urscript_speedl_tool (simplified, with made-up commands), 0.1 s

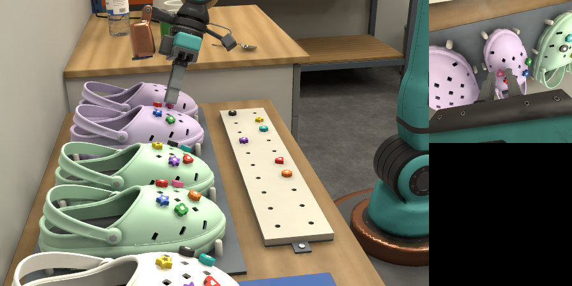R -96 353 998, -28 89 -37, 22 -32 -92, 23. Camera 446, -1 41 91, 100 3 0

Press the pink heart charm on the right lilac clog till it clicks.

speedl(in_tool([0.000, 0.000, 0.000, 0.00, 0.00, 0.00]), a=5)
rq_move(202)
